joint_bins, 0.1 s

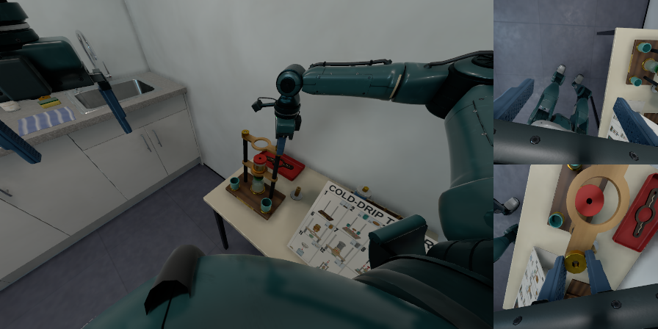R joints 106 51 -109 98 99 -83 -20, 477 -265 319, 0 -1 -100, 90 -43 0, 27. L joints 122 40 -90 104 -61 103 -93, 389 152 514, 0 0 -100, 33 -94 0, 110. Torso joints 476. Base. Head -18 45. Camera 107 -26 666, 67 -22 -71, -32 -95 0

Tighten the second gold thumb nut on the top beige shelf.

129 128 127 128 129 129 170 0 128 128 128 128 128 128 128 255 128 128 128 128 128 128
